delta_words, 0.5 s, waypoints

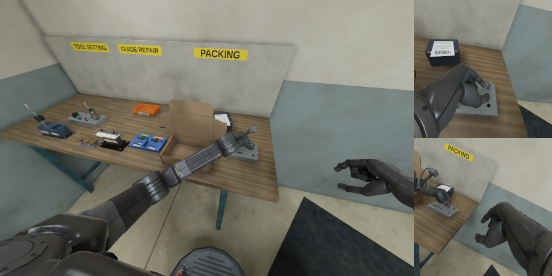R 386 360 211, -24 87 43, 15 -41 90, 19, tips 15 23 125, 15 70 126, 6 44 74, -10 40 66, -21 39 60. L 211 495 470, 71 70 7, 9 1 -100, 9, tips 15 -30 124, 15 -64 125, 7 -43 74, -10 -40 66, -21 -39 60. Base. Head 14 42. Camera 561, -1 69 73, 100 1 0

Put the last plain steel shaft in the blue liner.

R right 0 tipaway 0 close 1t500500500i500500500m500500500r500500499l500500500 L right 8 down 5 away 25 ccw 1 tipright 2 open 1t500500500i500500500m500500500r500499499l501500499 B500500500
